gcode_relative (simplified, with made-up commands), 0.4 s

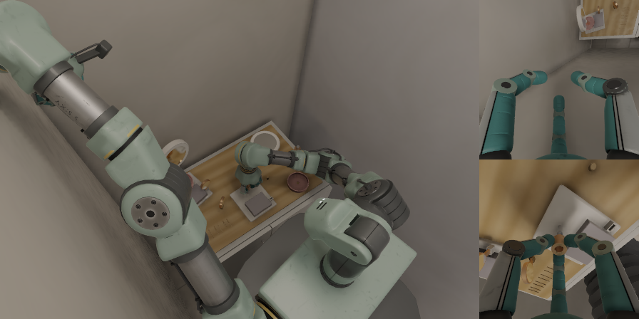R 454 -185 88, 3 0 -100, -99 13 -3, 16, tips 0 -16 146, 14 9 146, -14 8 147. L 585 154 772, 40 -20 -89, -89 -30 -34, 40, tips 0 28 147, 24 -14 146, -24 -14 147. Base. Camera 36 236 1265, 38 -35 -86, -69 -72 -2

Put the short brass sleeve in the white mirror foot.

T1 G91 G1 X0.7 Y0.1 Z-0.3 A-0.3 B0.1 C-0.5 S1.5
T1 M100 (index) 1.2 -0.2 0.4
T1 M100 (middle) 0.6 1.5 0.0
T2 G91 G1 X-0.3 Y-0.3 Z0.4 A0.0 B0.0 C0.0 S39.8
